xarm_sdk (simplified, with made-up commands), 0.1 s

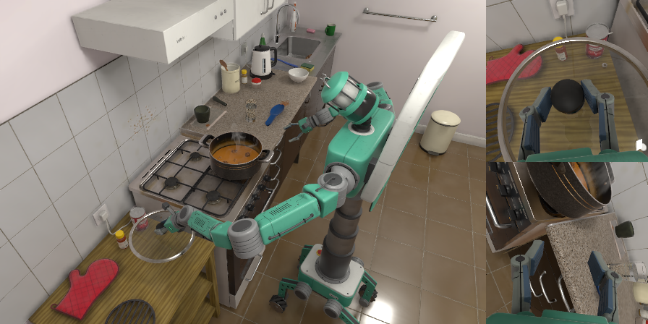R 469 -225 295, 69 47 -55, 72 -39 57, 65. L 631 613 229, 74 18 -65, 24 -97 0, 42. Base. Camera -219 1188 1417, 44 -62 -65, -82 -57 -1
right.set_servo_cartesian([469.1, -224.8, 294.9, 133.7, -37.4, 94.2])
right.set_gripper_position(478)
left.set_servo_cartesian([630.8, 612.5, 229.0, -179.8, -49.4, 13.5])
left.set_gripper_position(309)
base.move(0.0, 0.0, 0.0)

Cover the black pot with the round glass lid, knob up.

right.set_servo_cartesian([465.7, -202.1, 270.7, 127.3, -31.3, 97.3])
left.set_servo_cartesian([632.1, 593.5, 282.4, -180.5, -49.9, 11.8])
left.set_gripper_position(238)
base.move(-0.1, -0.1, 0.0)
